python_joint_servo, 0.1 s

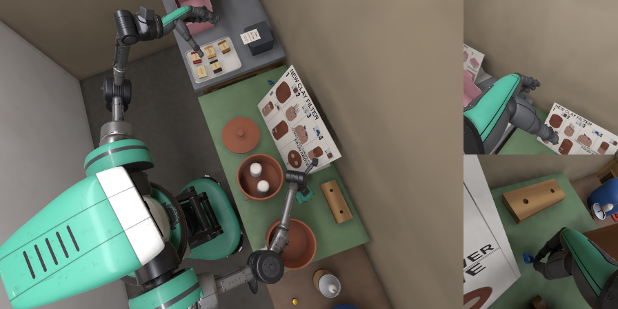R joints 71 15 -87 59 -129 85 -58, 578 -100 39, -5 26 -96, 31 -91 -26, 0, tips 15 39 124, 17 53 125, 6 44 70, -10 40 62, -21 40 55. L joints 27 70 32 116 74 -87 73, 450 402 568, 56 -54 -63, -74 -66 -10, 96, tips 15 12 123, 21 -106 124, 4 -106 125, -13 -107 122, -28 -104 102. Torso joints 279. Base. Camera 342 -112 1191, 3 25 -97, 90 -43 -9
right.servo_j([1.243, 0.259, -1.514, 1.033, -2.249, 1.483, -1.017])
right.gripper.move(0.000)
right.move_thumb(0.015, 0.039, 0.124)
right.move_index(0.017, 0.053, 0.125)
right.move_middle(0.006, 0.044, 0.070)
right.move_ring(-0.010, 0.040, 0.062)
right.move_little(-0.021, 0.040, 0.055)
left.servo_j([0.479, 1.227, 0.561, 2.026, 1.288, -1.512, 1.276])
left.gripper.move(0.096)
left.move_thumb(0.015, 0.012, 0.123)
left.move_index(0.021, -0.106, 0.124)
left.move_middle(0.004, -0.106, 0.125)
left.move_ring(-0.013, -0.107, 0.122)
left.move_little(-0.028, -0.104, 0.102)
torso.move(0.279)
base.move(0.000, 0.000, 0.000)

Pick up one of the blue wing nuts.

right.servo_j([1.295, 0.312, -1.469, 1.152, -2.228, 1.588, -1.011])
right.move_thumb(0.017, 0.050, 0.120)
right.move_index(0.019, 0.041, 0.121)
right.move_middle(0.006, 0.044, 0.067)
right.move_ring(-0.010, 0.040, 0.059)
right.move_little(-0.021, 0.040, 0.054)
